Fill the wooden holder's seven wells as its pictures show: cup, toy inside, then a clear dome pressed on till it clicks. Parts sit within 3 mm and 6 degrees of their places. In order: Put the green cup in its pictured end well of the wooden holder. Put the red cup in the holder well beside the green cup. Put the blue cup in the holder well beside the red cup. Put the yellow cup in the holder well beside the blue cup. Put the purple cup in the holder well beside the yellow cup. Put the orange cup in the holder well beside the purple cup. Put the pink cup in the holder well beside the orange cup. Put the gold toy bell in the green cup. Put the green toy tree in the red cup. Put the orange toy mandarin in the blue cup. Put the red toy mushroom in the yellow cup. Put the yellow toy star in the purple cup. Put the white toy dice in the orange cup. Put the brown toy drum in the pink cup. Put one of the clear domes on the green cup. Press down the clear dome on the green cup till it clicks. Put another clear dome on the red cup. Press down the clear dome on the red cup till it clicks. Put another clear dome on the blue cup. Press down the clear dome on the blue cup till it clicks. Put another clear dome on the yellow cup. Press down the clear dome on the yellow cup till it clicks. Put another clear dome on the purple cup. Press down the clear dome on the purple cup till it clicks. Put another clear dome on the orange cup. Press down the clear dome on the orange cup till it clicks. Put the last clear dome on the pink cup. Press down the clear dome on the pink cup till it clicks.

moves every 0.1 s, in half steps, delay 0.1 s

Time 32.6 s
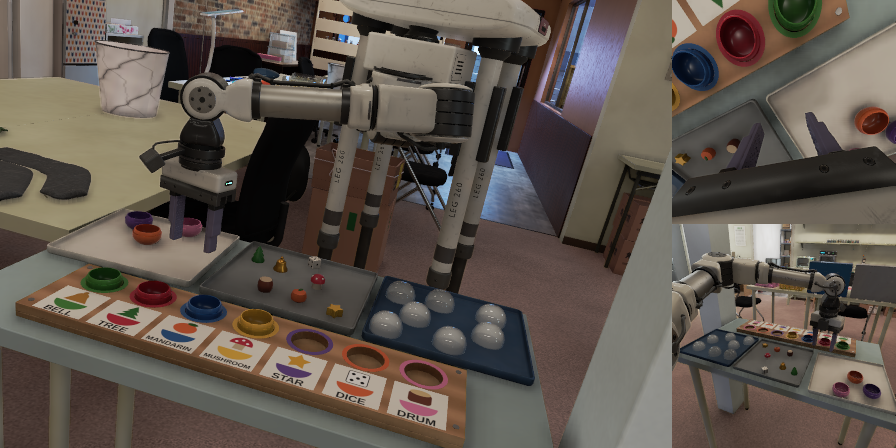C519 R456589458501600500411501546059e548522467

R429500584e434498500
R428500582e427500503
R427500583e425500506
R429504584e424500511
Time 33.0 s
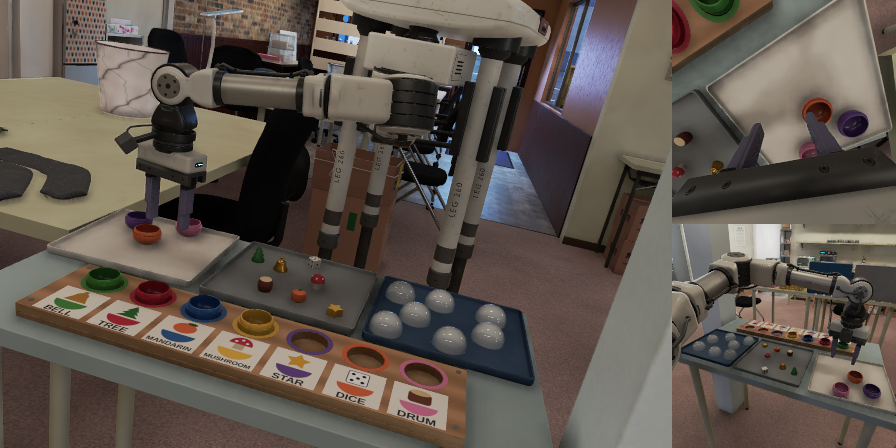C519 R441589476501600500411501546059e533521467

R431506581e424498515
R438508571
R449510559
R467514540
